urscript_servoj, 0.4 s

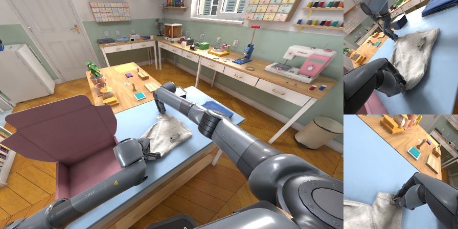R joints 66 19 -50 41 58 -60 7, 754 -104 25, -18 -7 -98, 90 38 -19, 0, tips 16 38 125, 24 52 125, 6 51 126, -13 48 121. L joints 25 39 -59 133 12 -90 65, 430 28 50, -6 0 -100, -98 19 6, 0, tips 16 -38 124, 24 -51 125, 6 -51 126, -13 -48 121. Torso joints 578. Base. Head -14 43. Camera 131 -21 579, 71 -18 -68, -25 -97 0
servoj([1.1537, 0.3265, -0.8781, 0.7150, 1.0074, -1.0449, 0.1243]) # right
rq_move(255) # right
set_thumb([0.016, 0.038, 0.125]) # right
set_index([0.024, 0.052, 0.125]) # right
set_middle([0.006, 0.051, 0.126]) # right
set_ring([-0.013, 0.048, 0.121]) # right
servoj([0.4390, 0.6755, -1.0239, 2.3172, 0.2075, -1.5789, 1.1298]) # left
rq_move(255) # left
set_thumb([0.016, -0.038, 0.124]) # left
set_index([0.024, -0.051, 0.125]) # left
set_middle([0.006, -0.051, 0.126]) # left
set_ring([-0.013, -0.048, 0.121]) # left
set_torso([0.578])
set_base([0.000, 0.000, 0.0000])
set_head([-0.2504, 0.7497])

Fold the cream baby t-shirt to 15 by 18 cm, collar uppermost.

rq_move(195) # right
set_thumb([0.017, 0.026, 0.123]) # right
set_index([0.025, 0.067, 0.124]) # right
set_middle([0.006, 0.067, 0.124]) # right
set_ring([-0.014, 0.065, 0.121]) # right
set_thumb([0.020, -0.068, 0.111]) # left
set_index([0.023, -0.033, 0.117]) # left
set_middle([0.006, -0.040, 0.120]) # left
set_base([0.000, 0.000, -0.0002])
set_head([-0.2476, 0.7489])
